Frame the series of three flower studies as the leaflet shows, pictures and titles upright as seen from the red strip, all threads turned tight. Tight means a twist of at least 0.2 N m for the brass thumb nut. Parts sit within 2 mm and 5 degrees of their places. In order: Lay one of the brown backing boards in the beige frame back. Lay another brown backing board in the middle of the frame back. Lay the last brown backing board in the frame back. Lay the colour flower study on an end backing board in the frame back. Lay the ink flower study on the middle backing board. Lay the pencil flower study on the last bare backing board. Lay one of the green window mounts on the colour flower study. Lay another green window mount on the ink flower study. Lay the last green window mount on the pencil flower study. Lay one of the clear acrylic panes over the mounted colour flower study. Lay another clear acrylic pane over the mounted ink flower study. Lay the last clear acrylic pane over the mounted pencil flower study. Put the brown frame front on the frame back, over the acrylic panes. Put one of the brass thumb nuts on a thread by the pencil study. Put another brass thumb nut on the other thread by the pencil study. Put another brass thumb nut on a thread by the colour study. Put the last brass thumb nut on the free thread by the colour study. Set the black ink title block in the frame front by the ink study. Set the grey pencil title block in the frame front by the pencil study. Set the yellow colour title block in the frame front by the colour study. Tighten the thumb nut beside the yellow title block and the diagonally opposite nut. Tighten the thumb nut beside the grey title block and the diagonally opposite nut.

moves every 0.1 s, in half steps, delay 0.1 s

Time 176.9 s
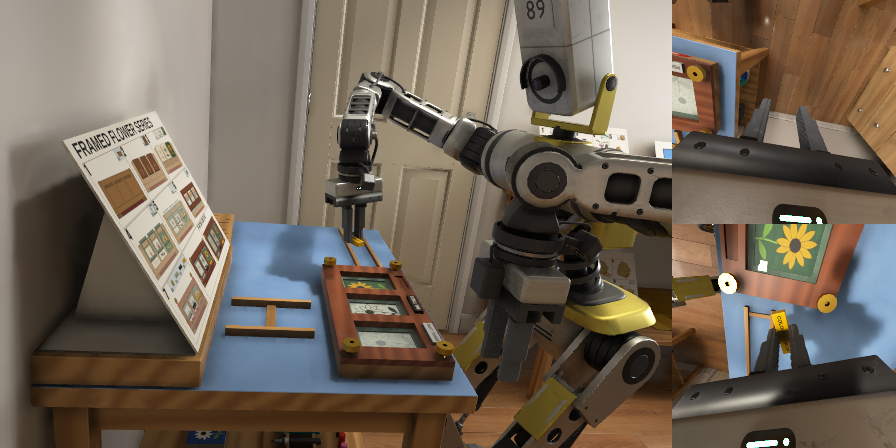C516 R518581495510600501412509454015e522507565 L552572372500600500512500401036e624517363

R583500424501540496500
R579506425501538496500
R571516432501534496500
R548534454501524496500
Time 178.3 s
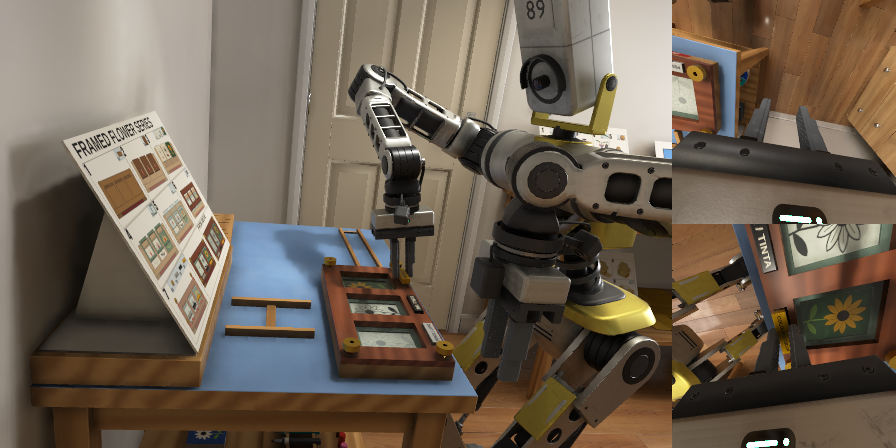C516 R540589474514599498402514489015e518504539 L552572372500600500512500401036e624517363

hold
hold
R500504500
R502508499
R502512499
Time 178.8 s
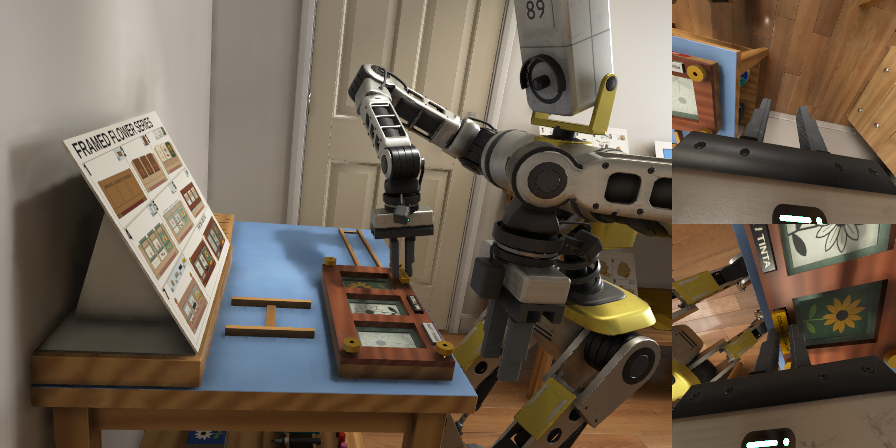C516 R540589474514599498402514489015e518504539 L552572372500600500512500401036e624517363

R500510500
R497506503499500503500
R495502504499500504500
R497502503501500510500
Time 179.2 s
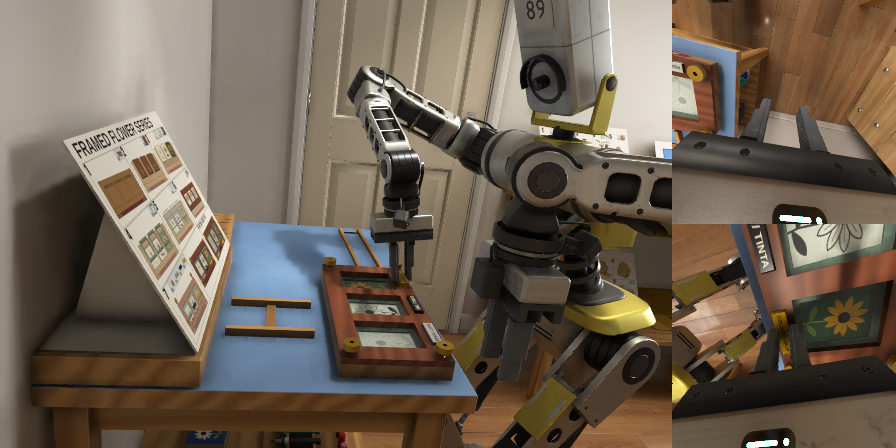C516 R540591474514599497401513489015e518504539 L552573372500600500512500401036e624517363

R500504500503500516500
R502506499503500518500
R502504499502500514500
R502502499502500508500
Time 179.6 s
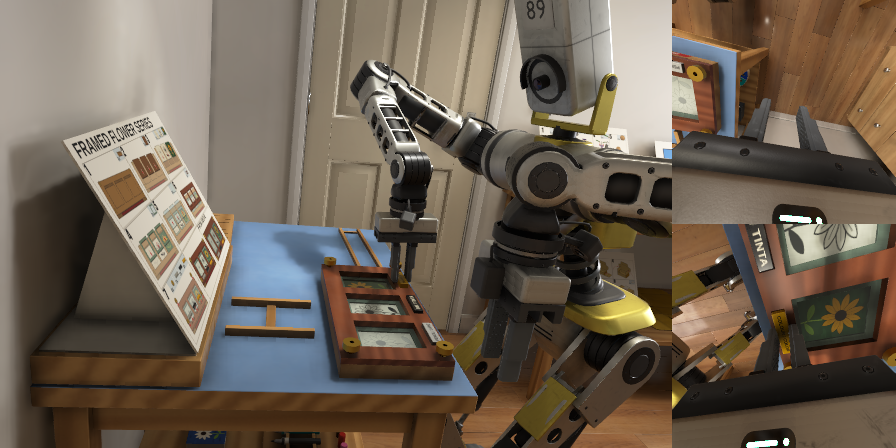C516 R540592475503600499401503489015e520500535 L552573372500600500512500401036e624517363

R502500499501500504500
hold
R500500500
hold
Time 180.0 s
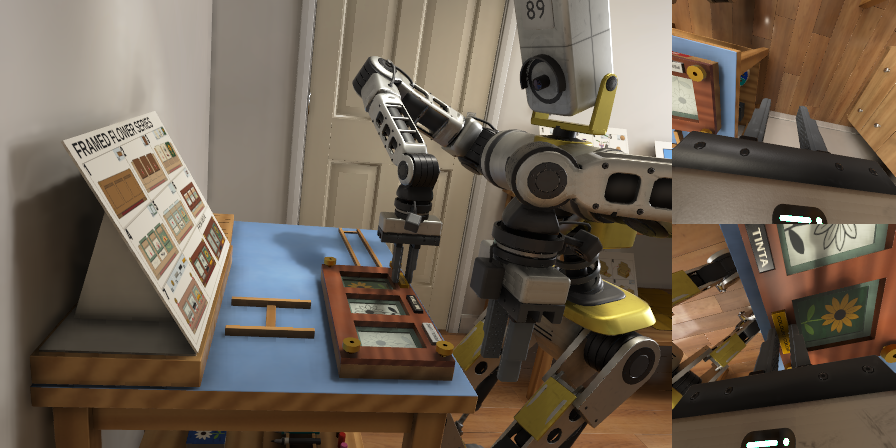C516 R540592475500600500401500489015e521500534 L552572373500600500512500401036e624517363

hold
hold
R501502497
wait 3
R500500500500500500510 L493502504500478500500
L486502510500452500500
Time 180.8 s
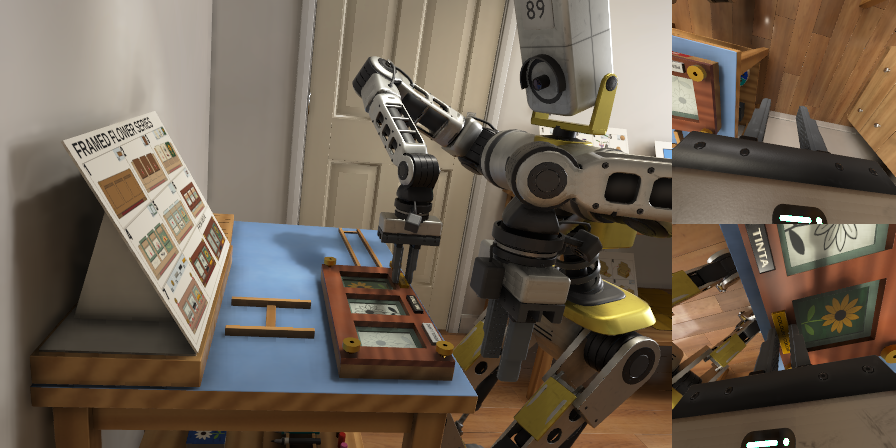C516 R540592474500600500401500489015e521500533 L552572373500600500512500401036e624517363

R500488500 L482504516500430500500
R500474500500496500500 L479506519500416500500
R499462503500486500500 L475506520500408500500e471484507
R500458506500476500504 L475504520500406500503e469484508
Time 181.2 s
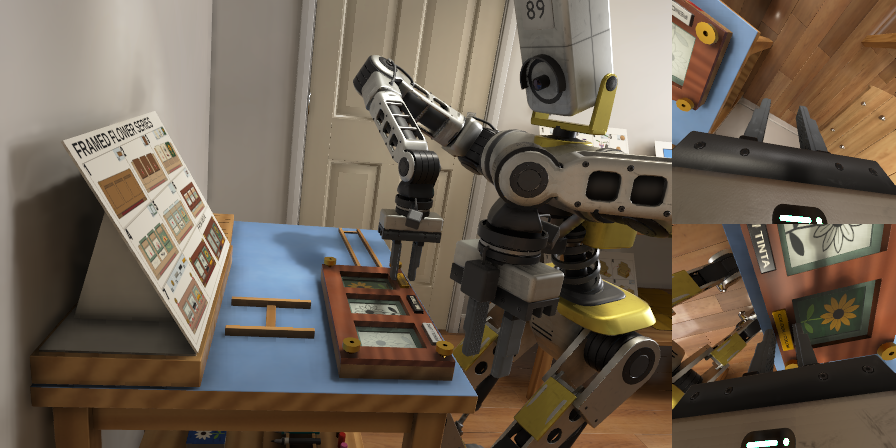C516 R540588474500600500401500487025e521498535 L548574376500600500562500422036e618515364

R500466508500462500500 L477504520500408500500e475482508
R499480509500452500500 L477506520500408500500
R497494511500446500500 L475506520500406500500
R499498511500444500504 L475506522500406500500
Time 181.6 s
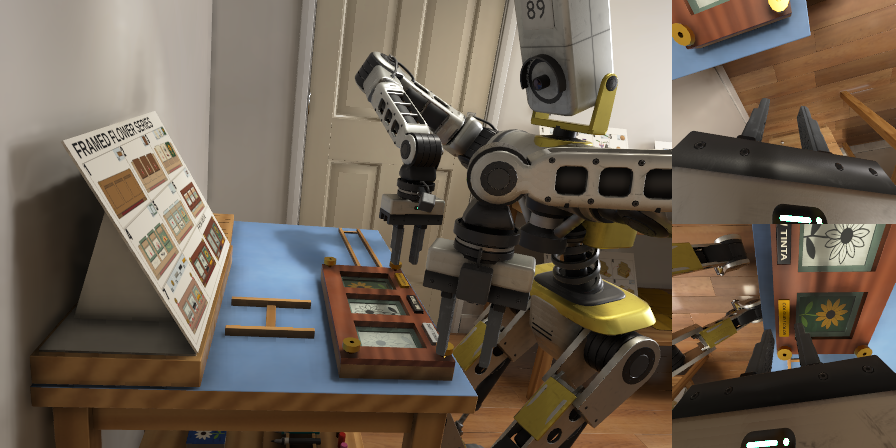C516 R540582476500600500407500463029e521497539 L543574380500600500595500470039e613513365

R499500511502442499500e495508512 L475504520501406502500
R499500511500442500500e498506513 L477504520501406502500
R500500513500442500500 L477506520500408500500
R500500513500442500503 L475506522500408500500e469482516
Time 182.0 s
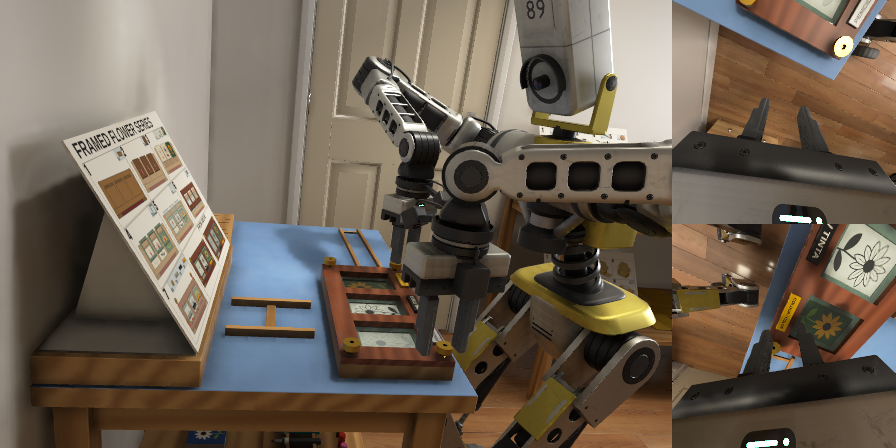C516 R540582479500600500434500425033e520500543 L537576385500600500589500546039e606510368

R497500511500442500500 L475506520500406500500
R499500511500444500500 L477504520500406500500e473502508
R499500511500444500500 L477506520500406500500
R499498511500442500500 L475506520500406500500
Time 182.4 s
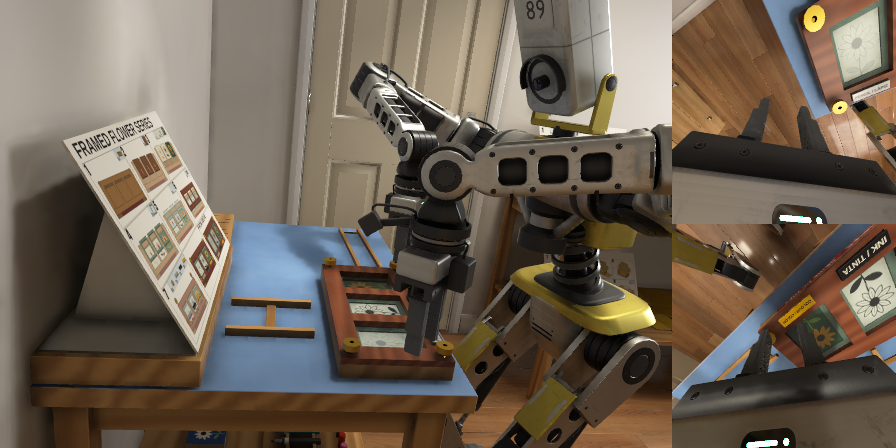C516 R539582481500600500466500406036e519502546 L533577389500600500548500588039e601509370

R499500511500442500500 L475506520500408500500
R497500511502442499503e499506511 L475506520498408501500
R499500511502442499500 L477506520498406501500
R499498511500442500500 L475504520501406502500
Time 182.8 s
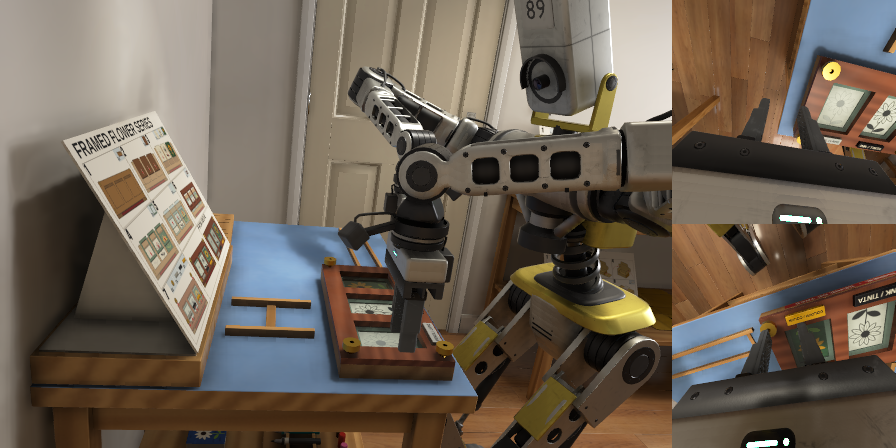C516 R539582483500600500509500400039e519504549 L527578393501600500482500598039e595508373

R500498513500442500500 L475504520501406502500e475500514
R498500513500444500500 L477504520500406500500e473502515
R499500511500444500500 L477506522500408500500e472496519
R499500511500442500500 L475506522500408500500
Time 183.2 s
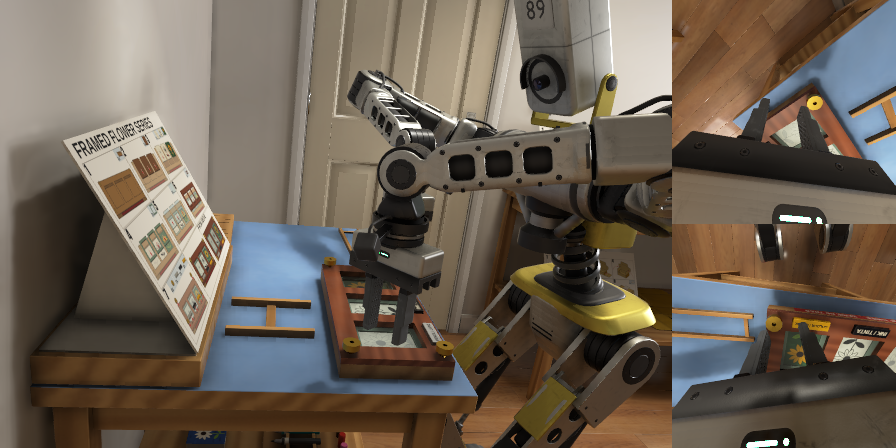C516 R539582486500600500549500413039e518506552 L522579397500600500423500564039e589507376

R499500511500442500500 L475504520500406500500
R497500511500446500500e502504512 L477504520500406500500e474500518
R499502509500452500500 L477508520500410500500e475510514
R500506508500458500500 L478510517500416500500
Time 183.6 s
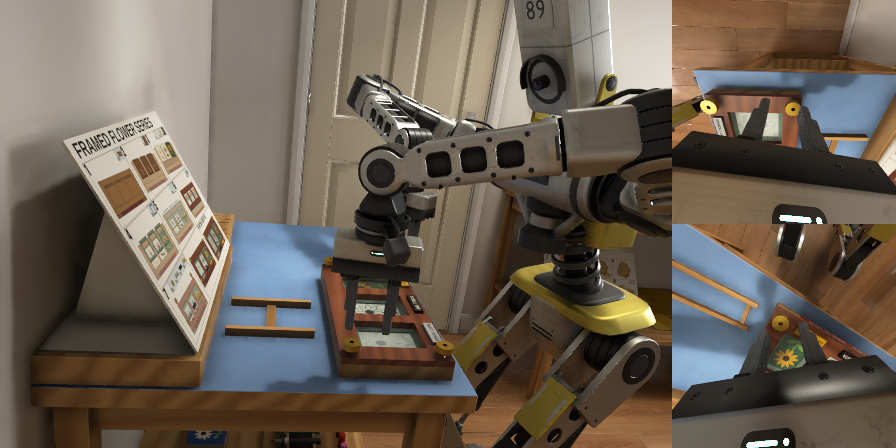C516 R539582488500600500580500440039e518508555 L517580402500600500400500501039e583506381

R500514506500472500500 L483516514500434500500
R499516504500484500500 L488520510500458500500
R500510500 L495516504500480500500
R500504500500498500500
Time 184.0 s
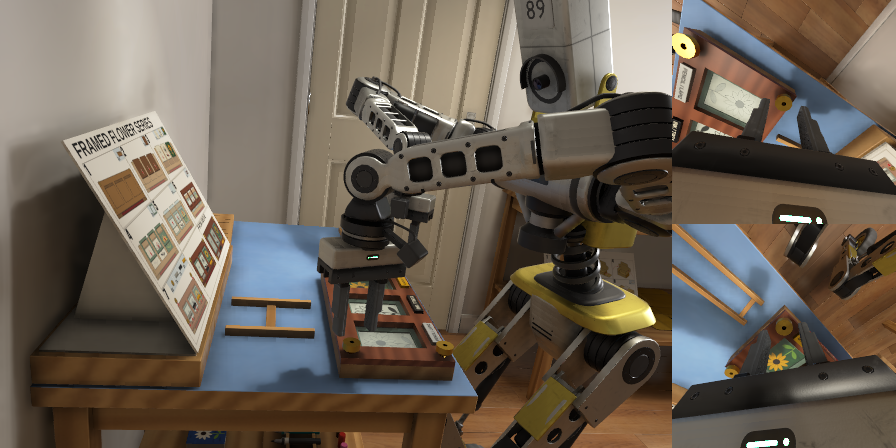C516 R539584489500600500591500460039e518510556 L513583405500600500411500454039e579508384

hold
R500500500
R499502498 L500502500
R499510498 L501510502
R499522498500500500493 L501522502500500500493
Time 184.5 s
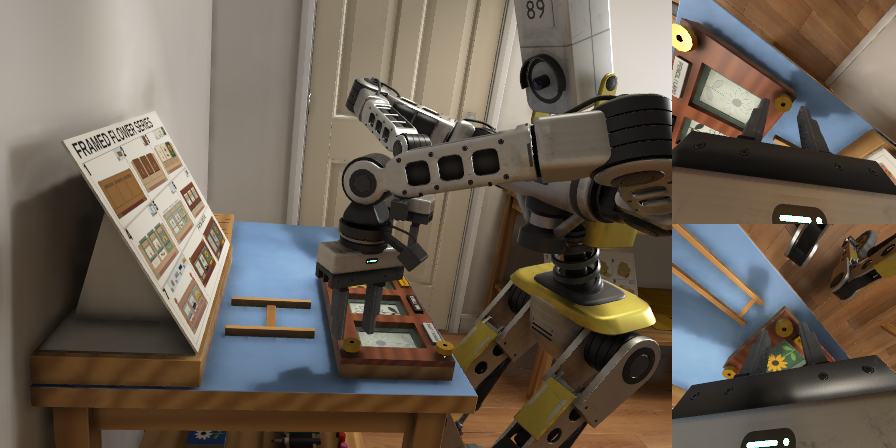C516 R539585489500600500592500460039e518511556 L513584405500600500412500452039e579508384

R500526500 L501526502
R500524500 L500524500
L500514500
R500504500500500500485 L500506500500500500485
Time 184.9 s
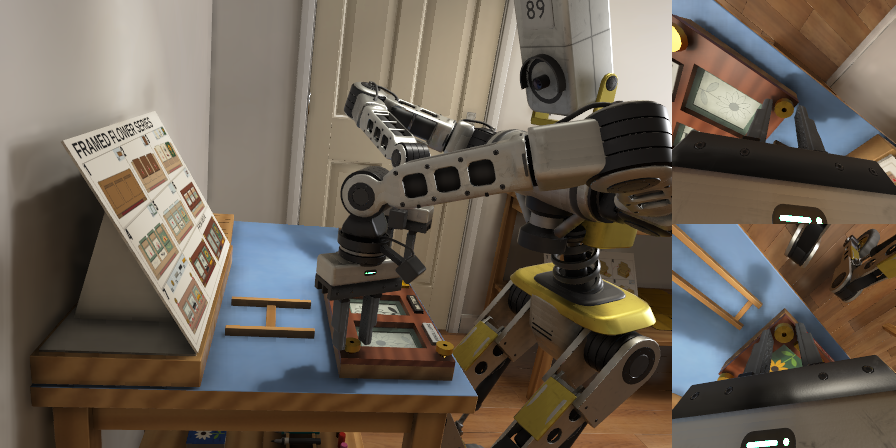C516 R539590489500600500592500461032e517514555 L513590405500600500412500452032e578511384

hold
hold
hold
R500500500500508500492 L500500500500508500500
R500500500500548500500 L500500500500548500490
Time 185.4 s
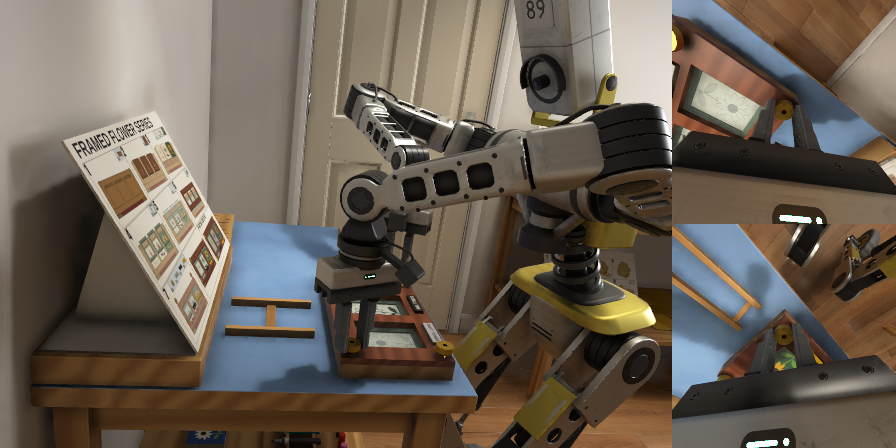C516 R538590489500600500592500460023e517514555 L513590405500600500412500452024e578511384

R500500500500592500500e503490497 L500500500500594500500
R500500500500616500500 L500500500500616500500
R500500500500620500500 L500500500500620500500
R500500500500620500500e501490496 L500500500500622500500e503512495
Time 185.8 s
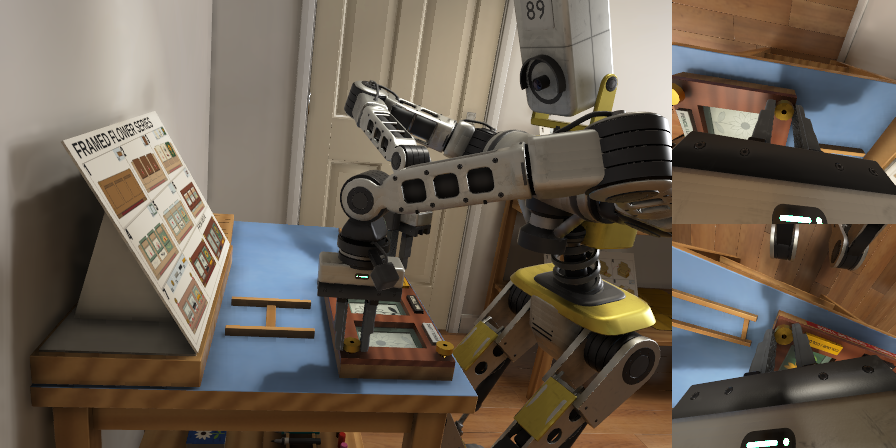C516 R538590489500600500547500412023e517512554 L513590405500600500401500517024e578514382

R500500500500620500500 L500500500502622499500
R500500500500620500500 L500500500502622499500
R500500500500618500500e503488497 L500500500500622500500
R500500500500618500500 L498500501500622500500
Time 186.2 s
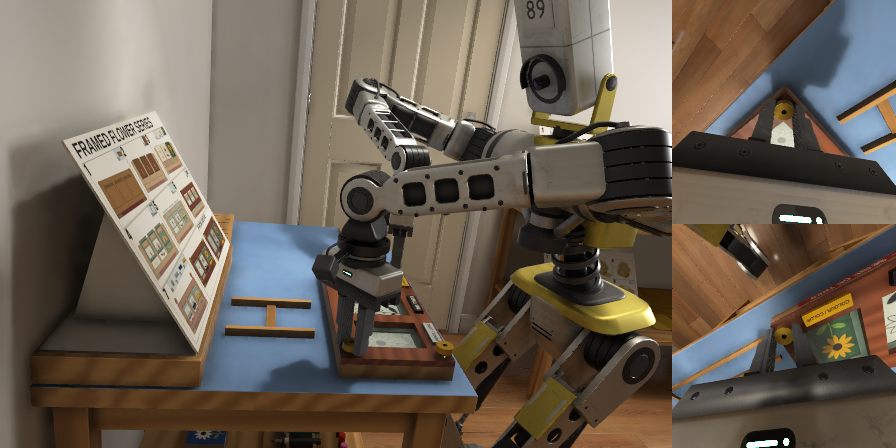C516 R538590489500600500462500407023e517510554 L513590405500600500452500588024e579517381

R500500500500620500500 L498500501500622500500e501506497
R500500500500620500500 L498500501500622500500
R500500500500620500500e505486494 L498500501501622502500
R500500500500620500500 L498500501502622499500
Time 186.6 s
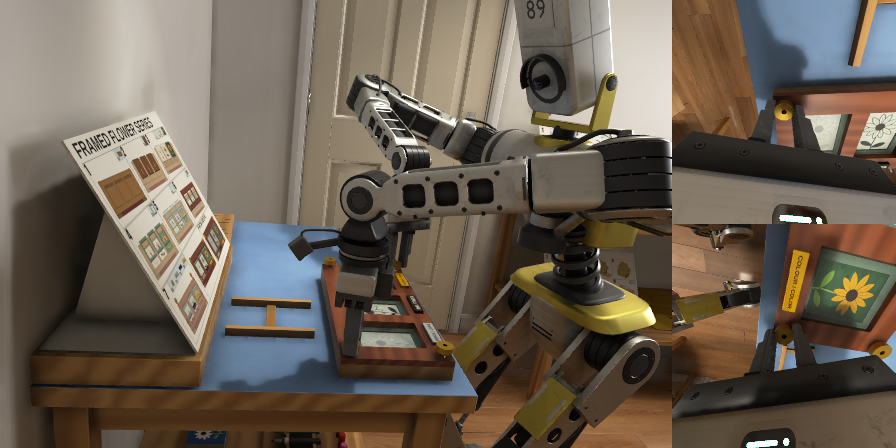C516 R538590489500600500409500459023e518508553 L513590405500600500528500596024e579518380

R500500500500620500500 L498500501502622499500
R500500500500620500500e503488495 L498500501500620500500
R500500500500620500500 L500500500500620500500
R500500500500620500500e505484494 L500500500500622500500e501504497
